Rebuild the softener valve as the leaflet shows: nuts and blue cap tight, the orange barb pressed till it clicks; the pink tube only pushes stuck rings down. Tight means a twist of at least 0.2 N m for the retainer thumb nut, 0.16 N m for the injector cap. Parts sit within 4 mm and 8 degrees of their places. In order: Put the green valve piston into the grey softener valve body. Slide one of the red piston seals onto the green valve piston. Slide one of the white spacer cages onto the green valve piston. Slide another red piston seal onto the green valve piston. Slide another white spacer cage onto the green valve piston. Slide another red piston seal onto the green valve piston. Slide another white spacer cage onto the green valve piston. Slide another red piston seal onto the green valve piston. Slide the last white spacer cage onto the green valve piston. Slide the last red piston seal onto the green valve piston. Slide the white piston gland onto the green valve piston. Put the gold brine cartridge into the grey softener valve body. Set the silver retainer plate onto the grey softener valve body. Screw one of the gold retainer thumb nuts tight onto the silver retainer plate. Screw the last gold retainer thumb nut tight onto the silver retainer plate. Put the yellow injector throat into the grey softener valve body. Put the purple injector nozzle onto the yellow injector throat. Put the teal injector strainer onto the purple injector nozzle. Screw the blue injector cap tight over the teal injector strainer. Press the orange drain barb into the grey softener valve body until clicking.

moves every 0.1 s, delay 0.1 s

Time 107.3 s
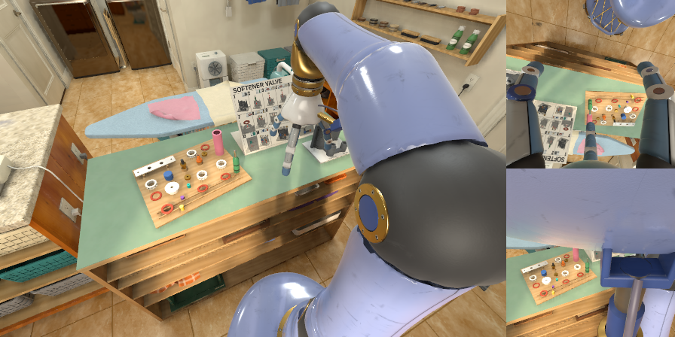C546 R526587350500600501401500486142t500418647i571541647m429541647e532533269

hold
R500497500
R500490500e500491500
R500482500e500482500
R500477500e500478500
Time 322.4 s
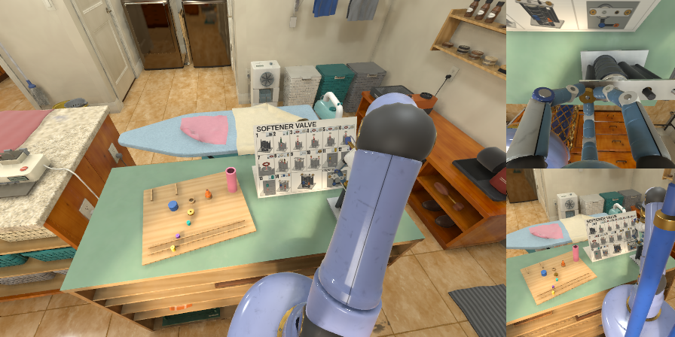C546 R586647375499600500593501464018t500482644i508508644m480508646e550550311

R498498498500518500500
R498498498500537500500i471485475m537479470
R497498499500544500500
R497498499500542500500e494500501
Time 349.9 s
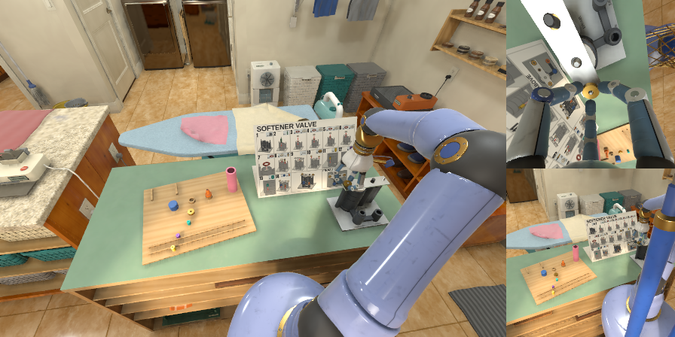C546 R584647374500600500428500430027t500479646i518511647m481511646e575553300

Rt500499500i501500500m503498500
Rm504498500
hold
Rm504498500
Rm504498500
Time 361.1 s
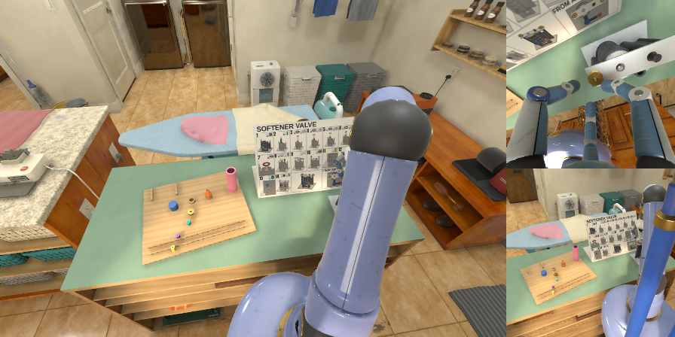C546 R582640374500600501571501430037t500473646i523513646m477513646e546547308

R442507497500482500500
R438511497500475501500
R438514497500468501500
R437515497500462501500
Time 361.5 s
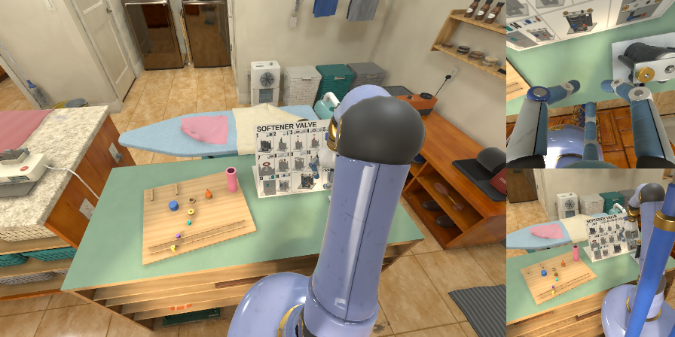C546 R559642373500600501587501450037t500473646i523513646m477513646e538543303

R439514497501459502500
R442514497501458502500
R446514497501457501500
R447513498502457501500e495504506
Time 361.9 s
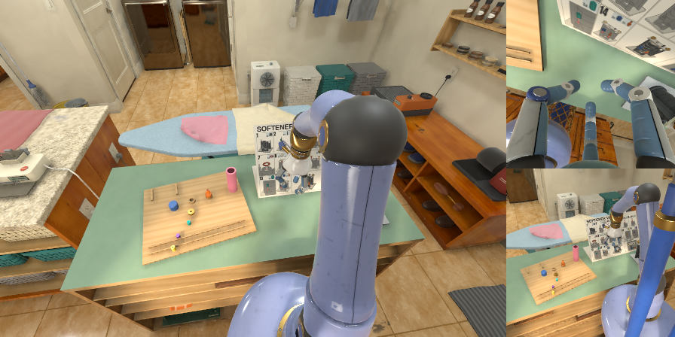C546 R532648372498600501600502508037t500473646i523513646m477513646e533542302

R447513497502456502500
R449512497501457501500
R448512498502457501500
R447513498502457501500
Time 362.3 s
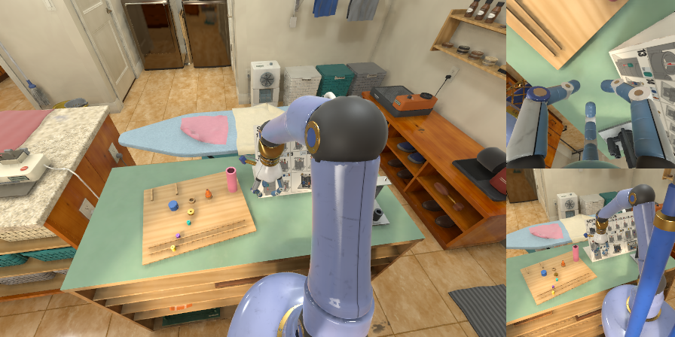C546 R506655370497600502568501573037t500473646i523513646m477513646e528545307

R445513498502457501500
R442514498502457501500
R440515497503459501500
R439515497503461501500
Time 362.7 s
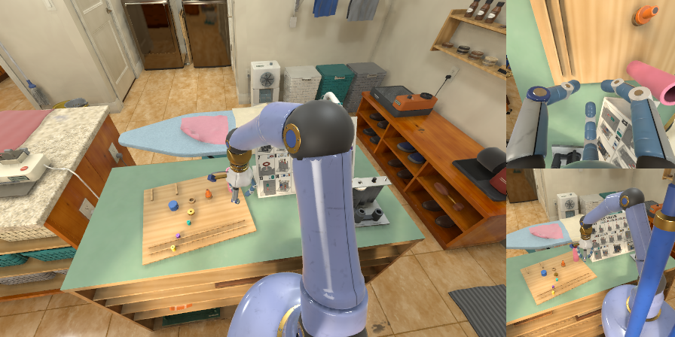C546 R482661369496600502511498599037t500473646i523513646m477513646e520552314

R437515497503466501500
R438516497502473501500
R442516497502481501500
R447518498501487500500
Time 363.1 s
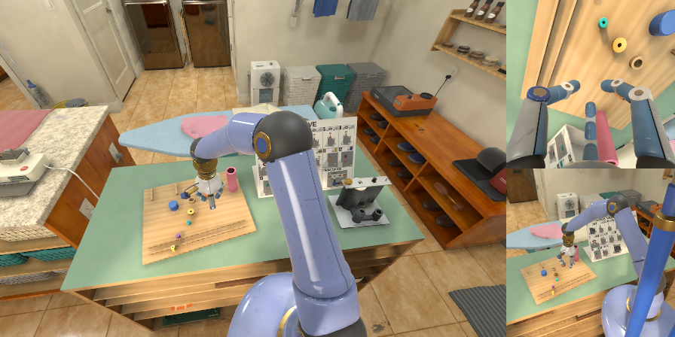C546 R455668368494600503464495593037t500473646i523513646m477513646e508562321

R461520499501494500500
R478520499
R492512500
hold
